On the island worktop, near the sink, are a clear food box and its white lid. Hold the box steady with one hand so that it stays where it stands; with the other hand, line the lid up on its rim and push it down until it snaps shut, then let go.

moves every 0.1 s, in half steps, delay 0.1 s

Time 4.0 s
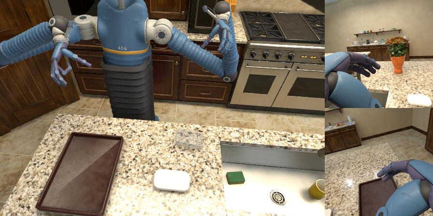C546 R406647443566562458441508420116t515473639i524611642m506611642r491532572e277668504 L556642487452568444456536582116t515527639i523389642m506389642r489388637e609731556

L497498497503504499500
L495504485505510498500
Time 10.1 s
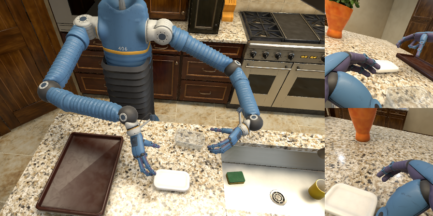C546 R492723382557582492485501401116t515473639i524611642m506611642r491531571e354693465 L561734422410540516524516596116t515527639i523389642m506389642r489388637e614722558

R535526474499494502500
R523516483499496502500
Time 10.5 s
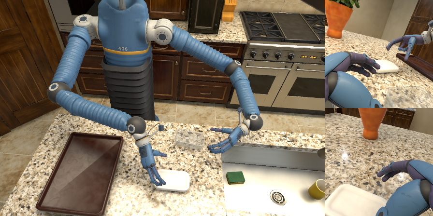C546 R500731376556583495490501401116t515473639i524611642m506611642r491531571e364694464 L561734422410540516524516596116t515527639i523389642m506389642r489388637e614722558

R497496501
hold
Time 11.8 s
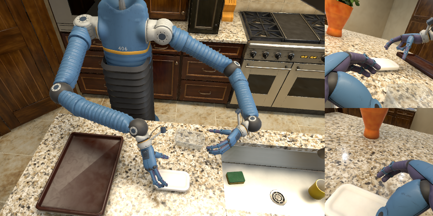C546 R503735375556583495490501401116t515476640i524607642m506607642r491531571e369696465 L559740422410541515523516596116t515525639i523391642m506390642r490392637e612726558

R523542495t500503501r500500499e544512503 L466542507e485528499
R520534497498500499500t500501500i500499500r500501500e539494499 L459530507m500502500
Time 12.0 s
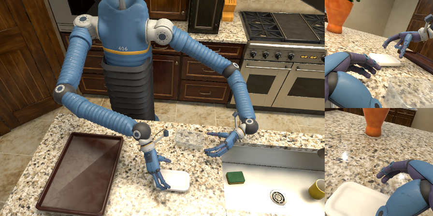C546 R506739374555583495490501401112t515478641i524605642m506606642r491531571e371697465 L558744422410541515523515596116t515523640i523393643m506392642r490393637e611728559

R511526498r501500500e532494499 L464518506
R508524501r500500501 L468508501
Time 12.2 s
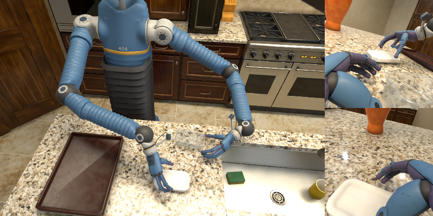C546 R509744373556583495490500400110t515480641i524604642m506605642r491532570e374696465 L553749422410541515523515596114t515523640i523394642m506394642r490393637e610730559

R508524503 L470504500
R506520502 L475502498
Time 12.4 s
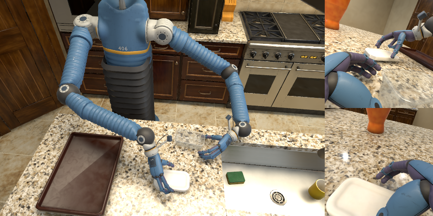C546 R509746373556583495490500401110t515479641i524604642m506605642r492531571e375697465 L550749422410541515523516596114t515523640i523394642m506394642r490393637e610730559

R502510501 L485498499
hold
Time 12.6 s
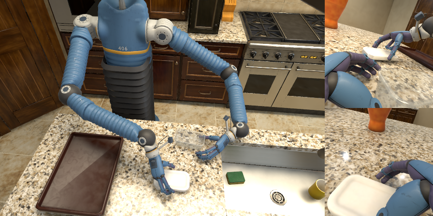C546 R510749373556583495490500400110t515479641i524604642m506605642r491531571e376698465 L548750422410541515523515596114t515523640i523394642m506394642r490393637e609731558

hold
hold
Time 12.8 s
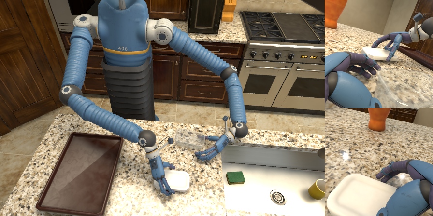C546 R510750373556583495490500401110t515479641i524604642m506605642r491531571e377699465 L547750422410541515523515596114t515523640i523394642m506394642r490393637e609731558

L499496502500498500500i501507501m500507500
Li503507501m501507500
Li503507501m501506501
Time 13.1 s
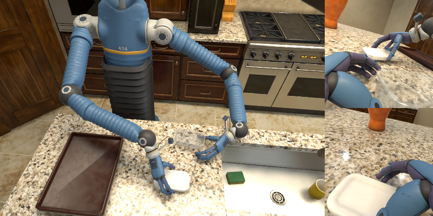C546 R510750373556583494490500401110t515479641i524604642m506605642r491531571e377699465 L547750422410541515523515596112t515523640i523396642m506396642r490393637e609731558

Li502507501m501504501
Li502507500m501504501
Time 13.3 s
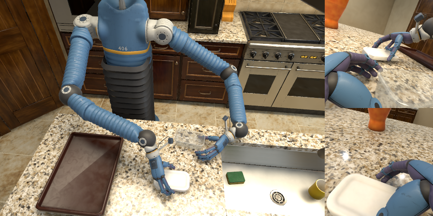C546 R510750373556583494490500401110t515479641i524604642m506605642r491531571e377699465 L547750422410541514522515596107t515523640i526401643m507401642r490393637e609731558

Li502507500m500505501
Li501507500m500505501
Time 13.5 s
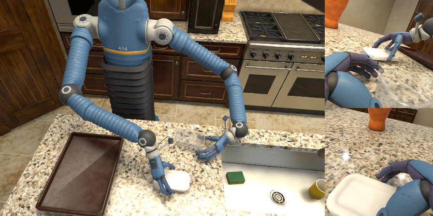C546 R510750373556583494490500401110t515479641i524604642m506605642r491531571e377699465 L547750422410541514522515596103t515523640i527406644m507403643r490393637e609731558

Li500507500m500505501
Li499506500m500505500
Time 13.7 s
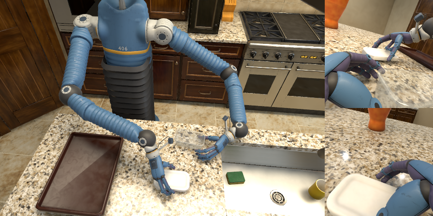C546 R510750373556583494490500401110t515479641i524604642m506605642r491531571e377699465 L547750422410541514522515596100t515523640i528411644m507407644r490393637e609731558

Li499506500m500505500
Li499505500m500505500
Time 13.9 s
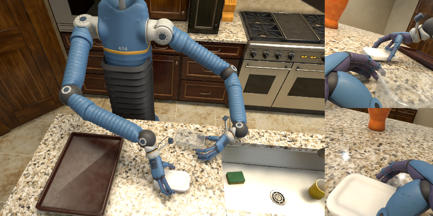C546 R510750373556583494490500401110t515479641i524604642m506605642r491531571e377699465 L547750422410541514522515596096t515523640i527415644m507410644r490393637e609731558

Li499505500m500504500
Li499505500m500504500
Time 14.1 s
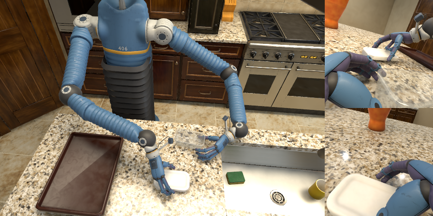C546 R510750373556583494490500401110t515479641i524604642m506605642r491531571e377699465 L547750422410541514522515596092t515523640i527419644m507414644r490393637e609731558

Rt500505500i500497500m500497500 Li499504500m500504500
Rt500506500i500495500m500495500 Li499504500m500504500
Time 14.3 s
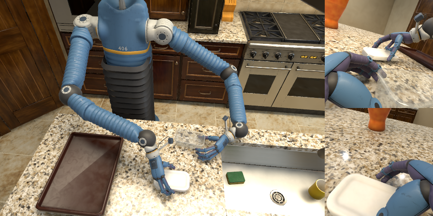C546 R510750373556583494490500401110t515480641i524604642m506605642r491531571e377699465 L547750422410541514522515596089t515523640i526422644m507416644r490393637e609731558

Rt500506500i500495500m500495500 Li499504500m500504500
Rt499504503i500495500m500495500 Li500504500m500504500
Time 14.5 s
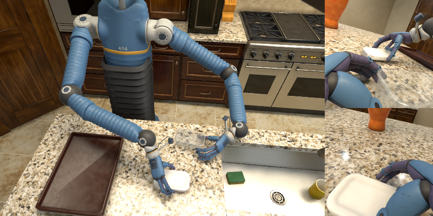C546 R510750373556583494490500401101t515485641i524600642m506601642r491531571e377699465 L547750422410541514522515596087t515523640i525425644m507419644r490393637e609731558

Rt500507501i500495500m500495500 Li500504500m500504500
Rt500507499i500495500m500495500 Li500504500m500504500
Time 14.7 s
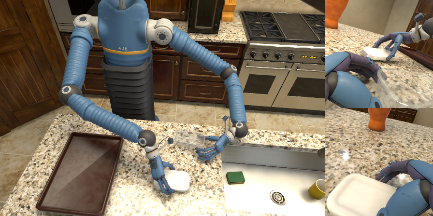C546 R510750373556583494490500401097t515486643i524598642m506598642r491531571e377699465 L547750422410541514522515596084t515523640i525427644m507422644r490393637e609731558

Rt500507502i500498500m500498500r500500499 Li499505500m499504500
Rt500516505i499491501m500492500r500500497 Li499505499m499504500
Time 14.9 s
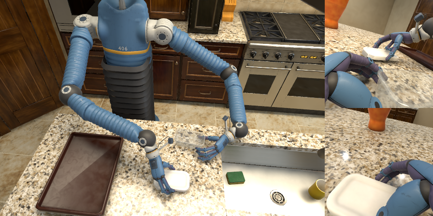C546 R510750373556583494490500401094t515488642i524597642m506598642r491531571e377699465 L547750422410541514522515596082t515523640i525429644m507424644r490393637e609731558

Rt501529505i499486500m500486499r500500496 Li499505499m500504500
Rt501533503i499484500m500484498r500500496 Li499505499m500504500
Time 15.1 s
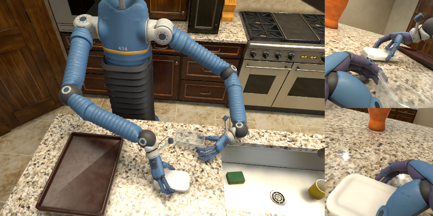C546 R510749373556583494490500401094t515488644i524597642m506597642r491532569e376699465 L547750422410541514522515596079t515524640i525432643m506427644r490393637e609731558

Rt501533504i499483500r500501496 Lm500504500
Rr500501496 Lt500498501m500505500
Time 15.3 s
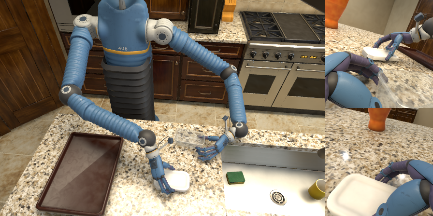C546 R510749373556583495490500401093t515489644i524597642m506597642r491532566e377699465 L547750422410541514522515596078t515525640i524434643m506429644r490393637e609731558

Rm500484498r500501496 Lm500505500
Rr500501497 Li500502500m500505499
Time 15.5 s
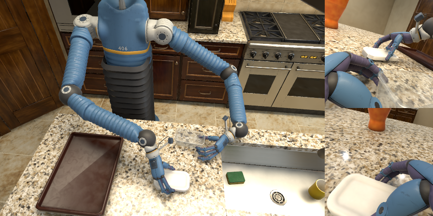C546 R510749373556583495490500401093t515489644i524597642m506597642r491532564e377699465 L547750422410541514522515596077t515525640i524434643m506432644r490393637e609731558

Rr500501497 Lm500505499
Rr500501497
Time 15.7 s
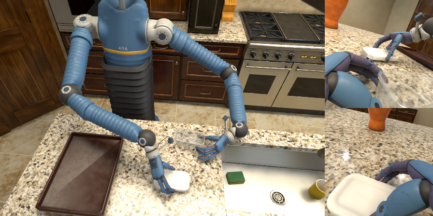C546 R510749373556583495490500401093t515489644i524597642m506597642r491533561e377699465 L547750422410541514522515596075t515525640i524434643m506436643r490393637e609731558

R499484502
R497458501r500502498
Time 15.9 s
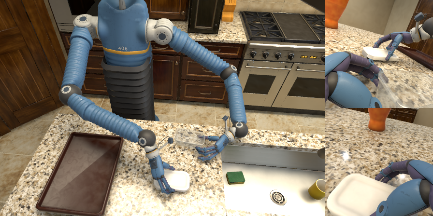C546 R510749373556583495490500401093t515489644i524597642m506597642r491534559e377698465 L547750422410541514522515596074t515525640i524434644m506437643r490393637e609731558

R499428504498502499500
R498408506e505438487
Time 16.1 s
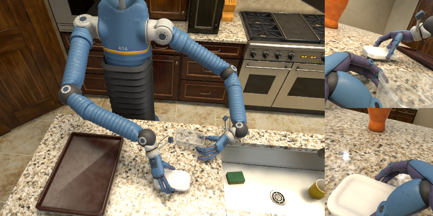C546 R510744373556583494490500401093t514489644i524597642m506597642r491535558e376695464 L547750422410541514522515596074t515525640i524434643m507438643r490393637e609731558

R506406519500504500500e507424487
R516412539e508432490
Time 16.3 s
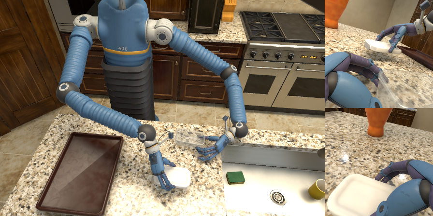C546 R510735373556583493489500401093t514489644i524597642m506597642r491536558e375686463 L547750422410541514522515596074t515525640i524434643m507438643r490393637e609731558

R529436568500504500500e510462495
R535468587500506500500e513488498
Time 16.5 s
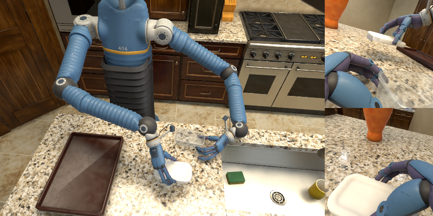C546 R512728377556583493487500401093t514489644i524597642m506597642r491536558e374683462 L547750422410541514522515596074t515525639i524434643m506438643r490393637e609731558

R542488598500506500500t503532504e523502500
R545496601502506501500e529508502
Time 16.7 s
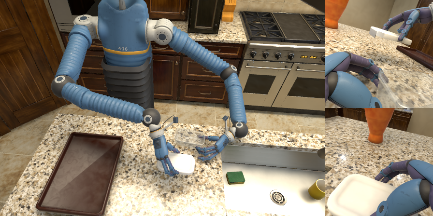C546 R517725387556583491484500401093t514489644i524597642m506597642r491536558e375681462 L547750422410541514522515596074t515525640i524434644m506438643r490393637e609732558

R544498603502506501500
R542498602500506500500
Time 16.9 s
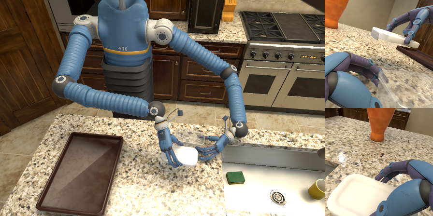C546 R521725398555583490482500402093t515489644i524597642m506597642r491536558e377682462 L547750422410541514522515596074t515525639i524434643m506438643r490393637e609731558

R541498599500506500500
R541496595500504500500
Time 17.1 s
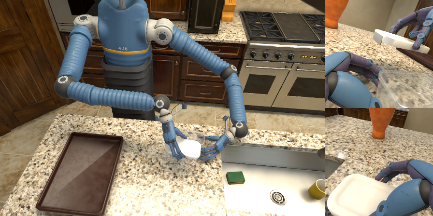C546 R525725406555583489480500402093t515489644i524597642m506597642r491536558e378682462 L547750422410541514522515596074t515525640i524434644m507438643r490393637e609731558

R537496587500504500500
R531498575500504500500
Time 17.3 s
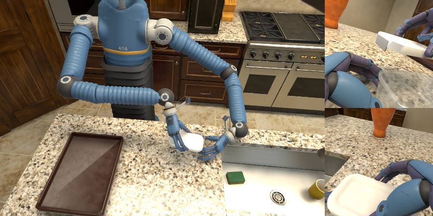C546 R529725415555583488479500402093t515489644i524597642m506597642r491536558e381682462 L547750422410541514522515596074t515525640i524434644m506438643r490393637e609731558

R526498560502504501500
R518498546
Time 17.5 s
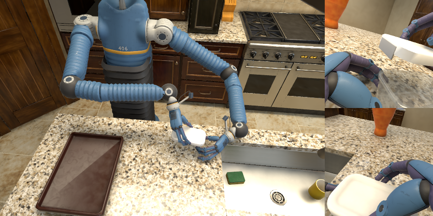C546 R533725425555583487477500403093t515489644i524597642m506597642r491536558e386682463 L547750422410541514522515596074t515525640i524434644m506438643r490393637e609731558

R510496531
hold
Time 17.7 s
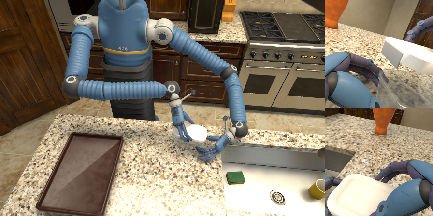C546 R535725429554583487476500403093t515489644i524597642m506597642r491536558e388682463 L547750422410541514522515596074t515525640i524434644m506438643r490393637e609731558

R501496504
L497496503
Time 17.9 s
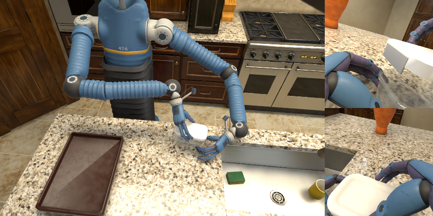C546 R535725430554583487476500403093t515489644i524597642m506597642r491536558e388682463 L547750422410541514522515596074t515525640i524434644m506438643r490393637e609731558

hold
R495496502501500498500
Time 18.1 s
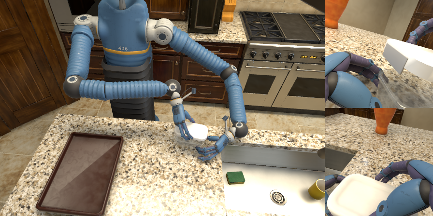C546 R536725430554583487476500403093t515489644i524597642m506597642r491536558e388682463 L547750422410541514522515596074t515525640i524434643m507438643r490393637e609731558

R491504501504498489500e490534503
R485514501507496479500
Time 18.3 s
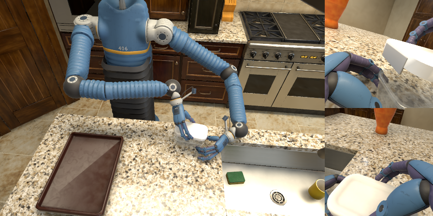C546 R535725430555582487476501403093t515489644i524597642m506597642r491536558e386684463 L547750422410541514522515596074t515525640i524434644m506438643r490393637e609731558

R483526500509496475500
R484528497505498479500
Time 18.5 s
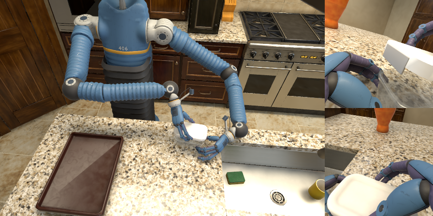C546 R535727430560579490477505403093t515489644i524597642m506597642r491536558e384688463 L547750422410541514522515596074t515525640i524434643m507438643r490393637e609731558

R490526499504500482500
R493520502502500488500
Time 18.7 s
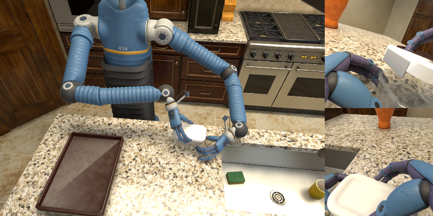C546 R533731429567573493479510403093t515489644i524597642m506597642r491536558e378695464 L547750422410541514522515596074t515525639i524434643m506438643r490393637e609731558

R497514503501500492500
R499512504
